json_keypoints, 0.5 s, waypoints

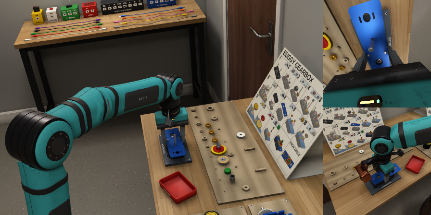R 666 -116 43, 0 0 -100, -49 87 0, 56. Camera -428 -597 928, 77 36 -53, 37 -93 -10
{"arm": {"points": [666.2, -116.4, 163.0, 684.9, -149.2, 42.9, 647.6, -83.1, 43.0]}}

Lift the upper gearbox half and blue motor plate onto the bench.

{"arm": {"points": [666.3, -116.1, 211.0, 682.3, -144.3, 90.9, 650.1, -87.1, 91.1]}}
